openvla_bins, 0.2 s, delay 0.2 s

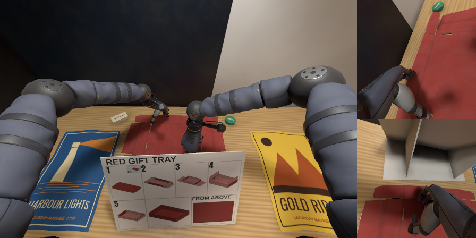R 90 133 661, 31 34 89, -46 87 -17, 24, tips 16 20 106, 17 74 107, 6 43 74, -10 40 66, -21 39 60. L -104 6 783, -16 77 61, -65 38 -65, 96, tips 15 12 123, 21 -106 124, 4 -106 125, -13 -107 122, -28 -104 102. Base. Head 0 49. Camera 1439, 0 -66 -75

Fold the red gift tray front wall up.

123 136 121 120 102 111 64 128 128 128 128 128 128 128 128 128 128 128 128 128 128 128 128 128 128 128 128 128 255 128 128 128 128 128 128 128 128 128 128 128 128 128 128 128 128 128 128 128 128
